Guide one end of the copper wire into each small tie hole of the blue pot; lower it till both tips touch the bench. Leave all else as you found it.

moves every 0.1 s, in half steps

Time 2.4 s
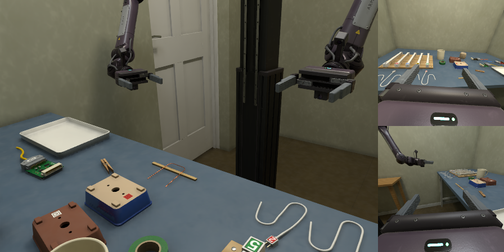C522 R462560493562507422422494437110e445481582 L559547400427507432432500574110e633472466

R500498502 L500498502500500500460
L492502503502500498460
L479510506505498495460
L457518507511496490500
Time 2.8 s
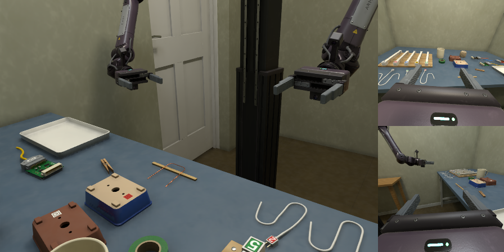C522 R461560493562507422422494437110e445481583 L557548400427510432432499573097e633472465

L435528509516496485471
L417536512521496480500
L405542516523496478500
L402544518525494478500
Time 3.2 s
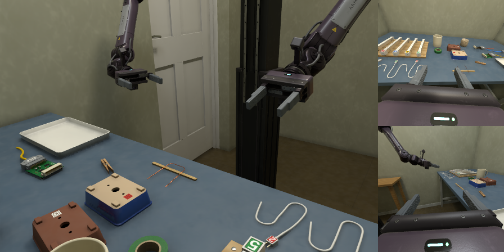C522 R461560493562507422422495437110e445481583 L536558403433532433429498570068e629476461

L404544518525494478500
L404542518524494476500
L404542518526494475500
R502500502 L403544516527494477500
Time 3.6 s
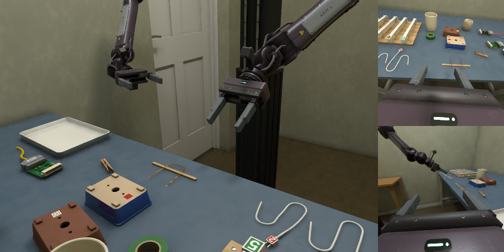C522 R461560493562507422422494437110e445480583 L514568406445556438425498566068e618487460

L406544518525494478500
L410538517523496478500
L420534517521496480500
L439526514518496485500
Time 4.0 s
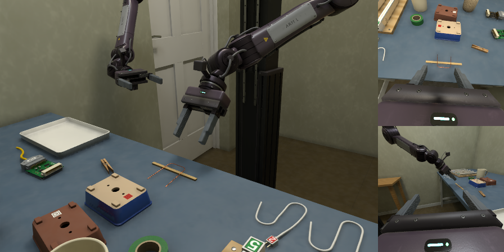C522 R461560493562507422422495437110e445481583 L496576409456571446422500563068e600499460

L461516510513498490500
L481508505
L494502503502500500500
hold
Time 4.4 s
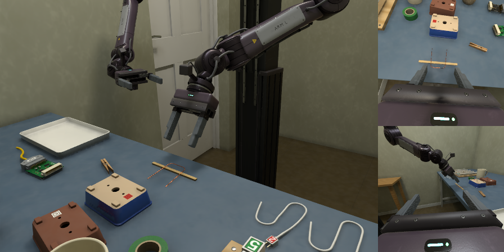C522 R461560493562507422422494437110e445481583 L490578411460576449422500562068e593501460

hold
hold
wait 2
L504498499
hold
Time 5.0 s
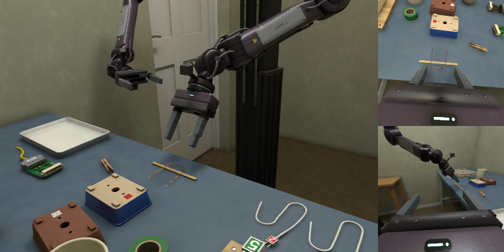C522 R461560493562507422422494437110e445481583 L490578410460576450422500562068e593501460

L504498499
hold
hold
L499508496e487506506
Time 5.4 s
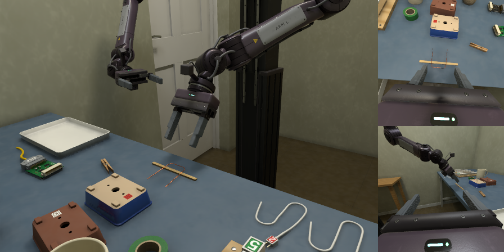C522 R461560493562507422422494437110e445481583 L491578410460576449422500562068e593501460

L496520488
L493530483
L492538477502500498500
L492536479
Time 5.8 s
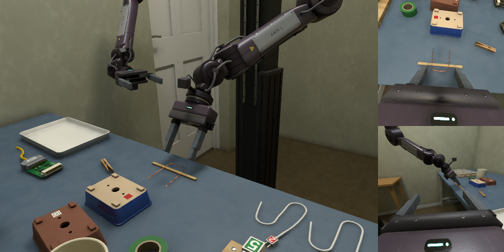C522 R461560493562507422422494437110e445481583 L489586405461577450422500562068e588503460

L493528483
L496520488
L497514492
L497510494
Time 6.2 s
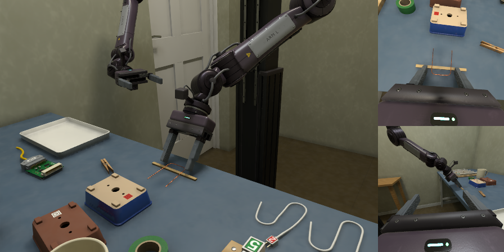C522 R461560493562507422422494437110e445481583 L487590403460577450422500562068e583503459

L497508494
hold
L500500500
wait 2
L502498500500500500483
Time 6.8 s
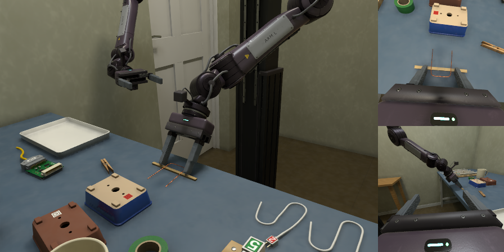C522 R461560493562507422422494437110e445481583 L487591402460577450422500562068e581503459

hold
hold
hold
hold
hold
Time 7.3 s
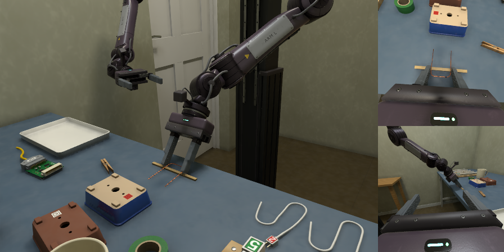C522 R461560493562507422422494437110e445481583 L487591402460577450422500562052e581503459

L502500502500500500497
hold
hold
L502498500
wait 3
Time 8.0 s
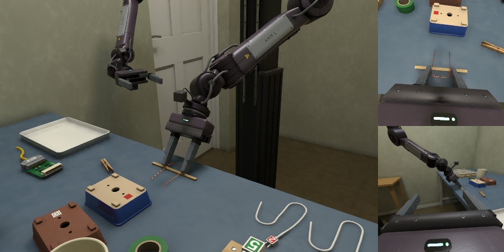C522 R461560493562507422422494437110e445481583 L487591402461577450422500562050e581503458

L502486502
L502474500501496504500
L495462495509482515500
L490454491516464526500e497508529
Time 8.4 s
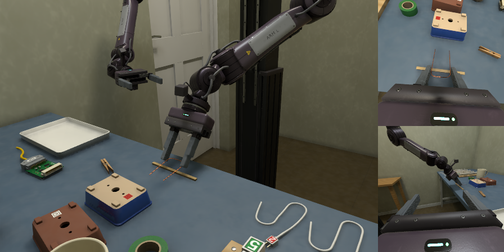C522 R461560493562507422422494437110e445481583 L486586402460577450418495557050e584503459

L484450487524448535500e483514543
L481452485529440540500e473514547
L481452483529438542500e465512548
L481454483530436544500e458510550
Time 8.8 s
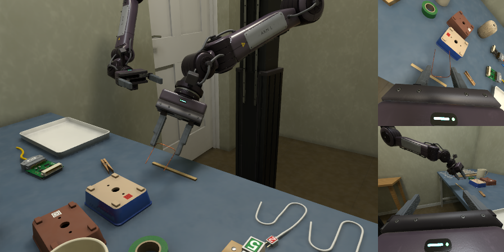C522 R461560493562507422422494437110e445481583 L482576398460575448409461514050e579506470

L481458481530436544500e449508545
L478462479528438544500e440504540
L472470476528440544500
L467478473530440546500
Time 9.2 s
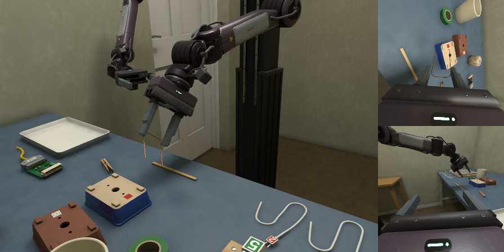C522 R461560493562507422422494437110e445481583 L476568394460574445433436462050e567507479

L467480471530438546500
L467482473528438546500e437488500
L467482473528440546500e460492476
L471482470530440546500e465492469
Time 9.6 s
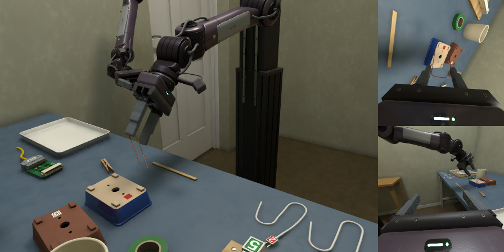C522 R461560493562507422422495437110e445481583 L469565388460572443478432430050e554505480

L471486470530440546500e465490469
L469490475528440548500e468488467
L471496474529440550500e466486469
L473500474528442548500e466484469
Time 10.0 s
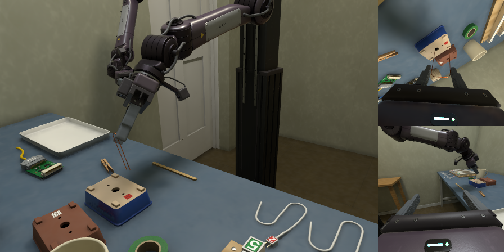C522 R461560493562507422422494437110e445480583 L461562381461570441542456421050e547503473

L474504478526448544500e467484471
L479508481520456537500e471484472
L490514489514474524500e480488479
L499516496506490509500
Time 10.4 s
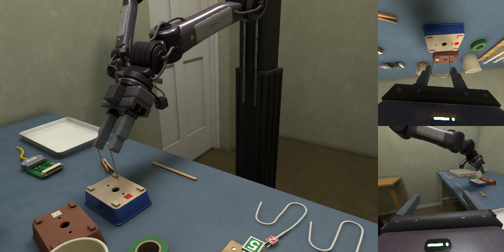C522 R461560493562507422422495437110e445480583 L456564377462569439573482434050e541500468

hold
hold
hold
hold
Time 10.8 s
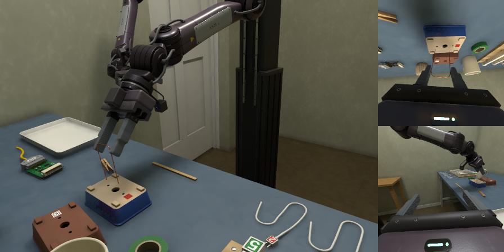C522 R461560493562507422422494437110e445480583 L456566377461569439575485435050e541500468

L506502497
L507506495500500502500
L507506493
L507504493
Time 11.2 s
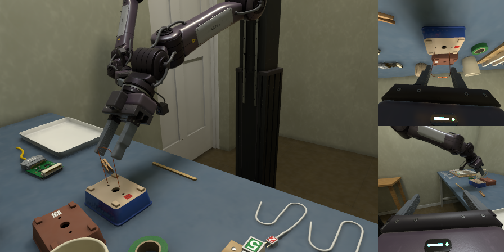C522 R461560493562507422422494437110e445480583 L457567376461569439575485435050e541500467

L506504497
L504504499
L502504500
L502504500
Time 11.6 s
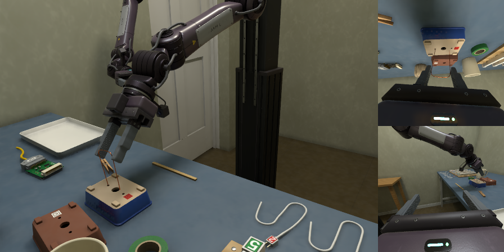C522 R461560493562507422422494437110e445480583 L457569375461569439575485435050e541499467

L502504502
L504504501
L506502499
L508500497
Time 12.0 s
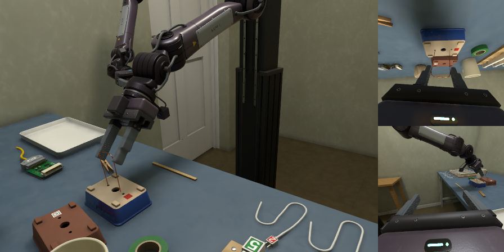C522 R461560493562507422422494437110e445480583 L457569375461569439575485435050e541499466

L508500497
L508500497
L508498497
L508498497
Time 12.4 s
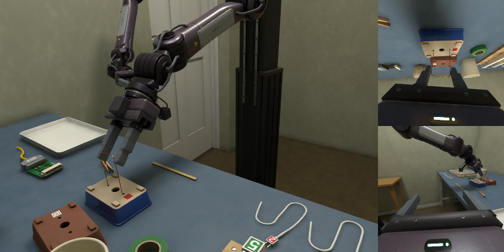C522 R461560493562507422422494437110e445480583 L458570374461569439575485435050e541499466

hold
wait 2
L504500501
L504504501
L504506501502500500500
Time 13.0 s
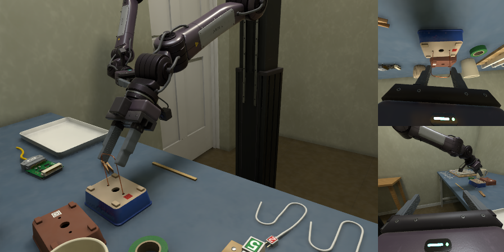C522 R461560493562507422422494437110e445480583 L459570374461569439575485435050e541499466

L504506499502498502500
L504504497503498504500
L504504499505500505500
L506504499505500507500
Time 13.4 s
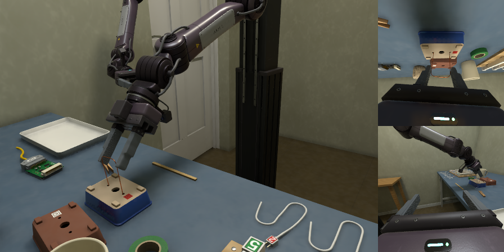C522 R461560493562507422422494437110e445480583 L459572374460570441576489435050e541499465

L508506499505500507500
L506504497505500507500
L506504497505500507500
L506504497505500505500
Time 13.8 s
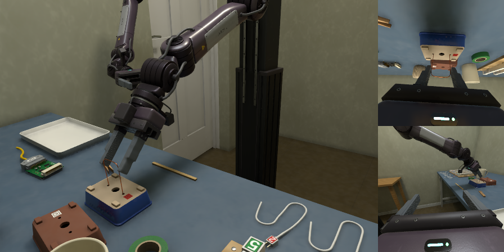C522 R461560493562507422422494437110e445480583 L459573374456570444576496435050e542500465

L506506499507500505500
L504508499505500505500
L504514499
L502514500
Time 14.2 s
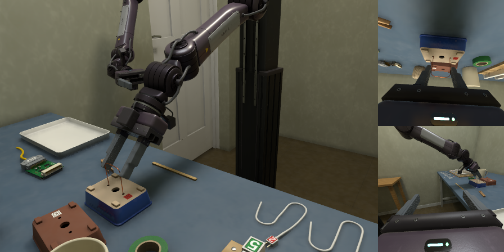C522 R461560493562507422422494437110e445480583 L460576373454570446576500435050e542499463

L502510502
L502506502
L502506502
hold
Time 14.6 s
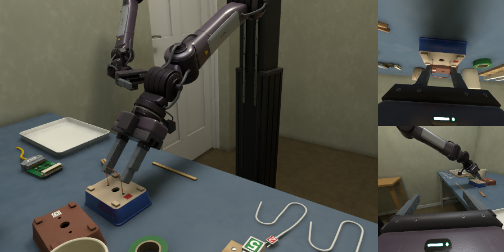C522 R461560493562507422422494437110e445480583 L459578373454570446576500435050e541499462

hold
L504500501502500500530
hold
hold
hold
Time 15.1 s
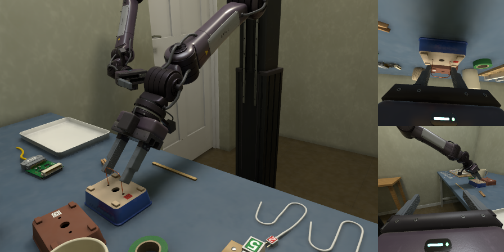C522 R461560493562507422422494437110e445481583 L460578373454571446576501435050e541499462

hold
hold
hold
hold
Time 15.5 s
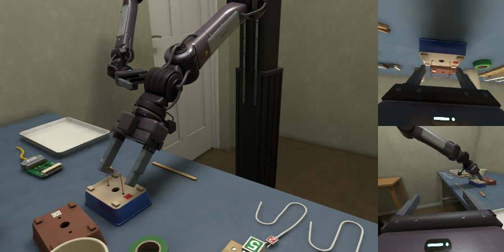C522 R461560493562507422422495437110e445481583 L460578373454571446576500435080e541499462

hold
hold
hold
L505490505
L510480511
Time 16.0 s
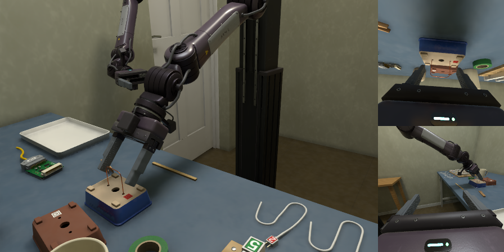C522 R461560493562507422422494437110e445480583 L460577374454571446576500435080e542499463

L515464516
L522452521
L525442526
L525438528
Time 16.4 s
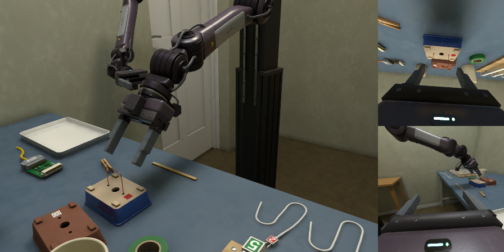C522 R461560493562507422422494437110e445480583 L463569377454571446576500435080e548503472

L524444524
L520454521e526508522
L514466514e525506506
L511478506e518504497
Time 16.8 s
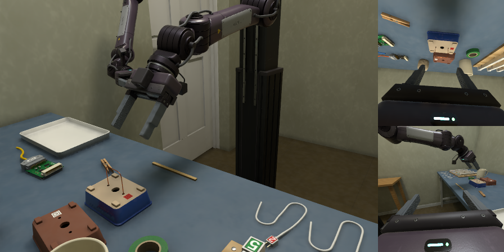C522 R461560493562507422422494437110e445481583 L468557383454571446576500435080e554505478

L507490503e508502497
hold
hold
hold
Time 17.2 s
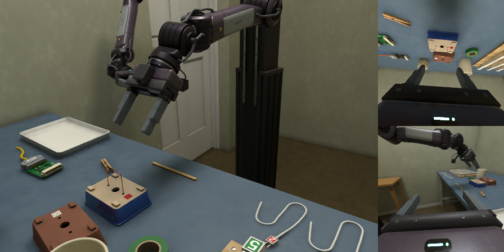C522 R461560493562507422422494437110e445481583 L468556383454571446576500435080e555506478

hold
hold
hold
hold
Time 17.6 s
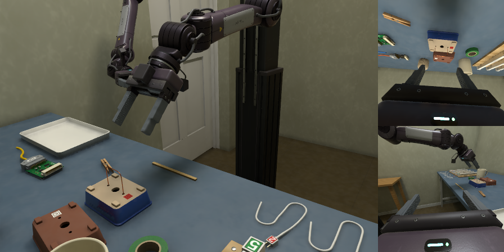C522 R461560493562507422422494437110e445481583 L468556383454571446576500435080e555506478

hold
hold
hold
hold
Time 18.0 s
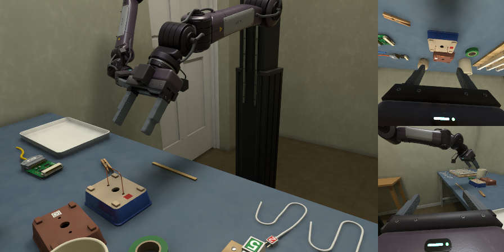C522 R461560493562507422422494437110e445481583 L468556383454571446576500435080e555506478

done
